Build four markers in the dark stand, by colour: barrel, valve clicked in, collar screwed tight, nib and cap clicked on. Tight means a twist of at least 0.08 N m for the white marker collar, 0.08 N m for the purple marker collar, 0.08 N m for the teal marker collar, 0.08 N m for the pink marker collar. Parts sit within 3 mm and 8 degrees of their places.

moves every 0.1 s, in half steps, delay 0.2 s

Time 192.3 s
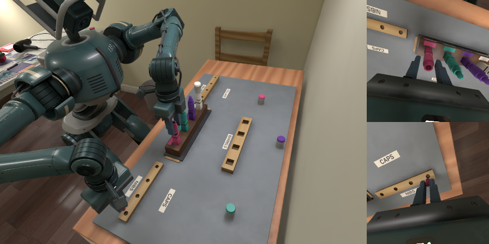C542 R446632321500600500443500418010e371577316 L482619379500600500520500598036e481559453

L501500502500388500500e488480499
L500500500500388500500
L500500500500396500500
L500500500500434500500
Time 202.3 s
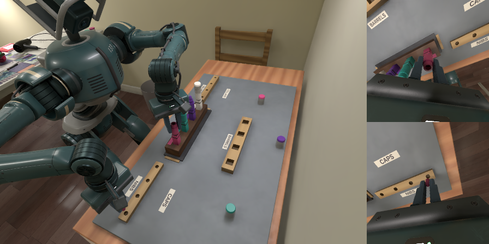C542 R446632321500600500443500418010e371577316 L482620379500600501406500465024e486572453

hold
L502500499499500498511
hold
hold
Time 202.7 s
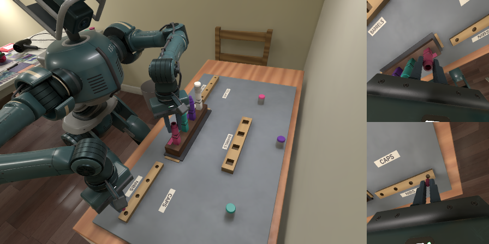C542 R446632321500600500443500418010e371577316 L482620379500600501405500469029e486572453

hold
L498500501500492500500
L500500500500454500500
L500500500500412500500
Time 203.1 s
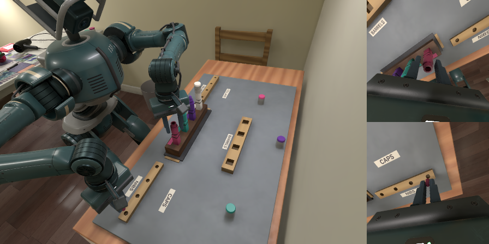C542 R446632321500600500443500418010e371577316 L482620379501600500405501467035e486572453

L500500500500392500500e498490501
L498500501500388500500
L500500500500388500500
L500500500500388500500e498490501
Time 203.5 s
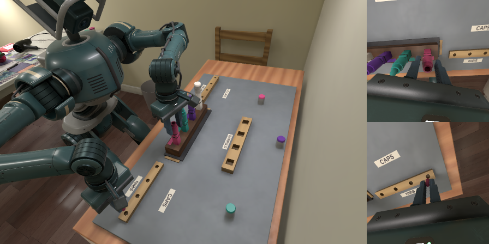C542 R446632321500600500443500418010e371577316 L482620379500600500450500413035e486571453

L500500500499388498500
L500498500501388497500
L500500500502388499500e496490500
L500500500500386500500
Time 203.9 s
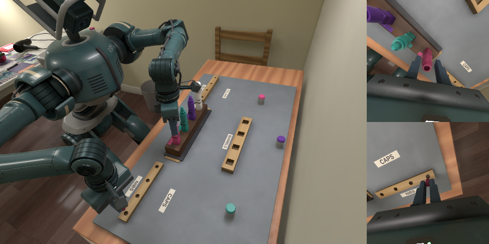C542 R446632321500600500443500418010e371577316 L482620379501600500529500404035e485569453

L500500500500388500500e496486502
L500500500500388500500
L500500500500388500500
L500500500500388500500e496486500
